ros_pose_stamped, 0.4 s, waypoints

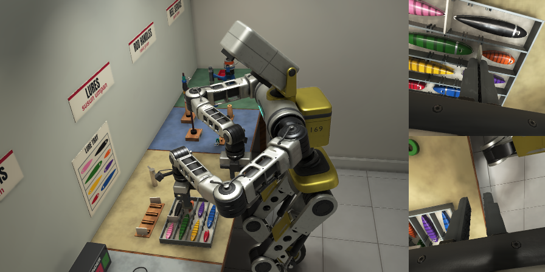R 225 99 90, -1 -1 -100, -96 26 0, 19. L 419 156 63, 0 0 -100, -27 -96 0, 1. Base. Camera 337 1238 1033, -1 -84 -54, -99 7 -10
right_pose: {position: {x: 0.2254, y: 0.0992, z: 0.0902}, orientation: {x: 0.607, y: -0.795, z: 0.001, w: 0.004}}
right_gripper: {position: 0.0188}
left_pose: {position: {x: 0.4191, y: 0.1556, z: 0.0626}, orientation: {x: 0.991, y: -0.136, z: 0.001, w: 0.001}}
left_gripper: {position: 0.0011}
base: {forward: 0.0000, left: 0.0000, turn_left: 0.000}

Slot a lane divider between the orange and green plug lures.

right_pose: {position: {x: 0.2246, y: 0.0989, z: 0.0900}, orientation: {x: 0.610, y: -0.793, z: 0.000, w: 0.000}}
left_pose: {position: {x: 0.4191, y: 0.1556, z: 0.0546}, orientation: {x: 0.991, y: -0.132, z: 0.002, w: 0.001}}
left_gripper: {position: 0.0001}
base: {forward: -0.0005, left: 0.0000, turn_left: 0.000}
